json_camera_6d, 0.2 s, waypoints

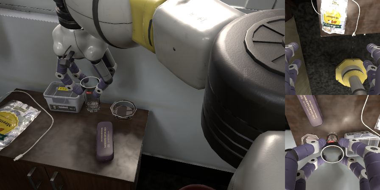R -182 -36 707, -4 66 75, -99 -15 8, 36, tips 30 -31 233, 29 30 234, -29 31 234, -29 -32 234. L -519 -31 459, -7 78 62, 97 20 -15, 202, tips 29 117 235, 29 -117 235, -29 -117 235, -29 117 235. Camera 575, 7 -78 -62
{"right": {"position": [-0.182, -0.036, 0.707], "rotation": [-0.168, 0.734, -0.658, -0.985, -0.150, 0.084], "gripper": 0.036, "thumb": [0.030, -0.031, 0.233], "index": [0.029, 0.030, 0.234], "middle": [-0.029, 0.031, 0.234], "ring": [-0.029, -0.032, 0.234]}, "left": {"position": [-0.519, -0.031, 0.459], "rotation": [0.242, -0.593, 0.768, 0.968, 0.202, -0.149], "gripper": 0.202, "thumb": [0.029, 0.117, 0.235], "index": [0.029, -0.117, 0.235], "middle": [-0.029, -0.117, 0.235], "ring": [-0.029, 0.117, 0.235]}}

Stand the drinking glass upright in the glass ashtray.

{"right": {"position": [-0.131, -0.047, 0.711], "rotation": [-0.174, 0.734, -0.657, -0.984, -0.159, 0.083], "gripper": 0.021, "thumb": [0.030, -0.026, 0.232], "index": [0.029, 0.022, 0.231], "middle": [-0.029, 0.021, 0.231], "ring": [-0.029, -0.022, 0.231]}, "left": {"position": [-0.519, -0.030, 0.459], "rotation": [0.242, -0.592, 0.769, 0.968, 0.203, -0.149], "gripper": 0.202, "thumb": [0.029, 0.117, 0.235], "index": [0.029, -0.117, 0.235], "middle": [-0.029, -0.117, 0.235], "ring": [-0.029, 0.117, 0.235]}}
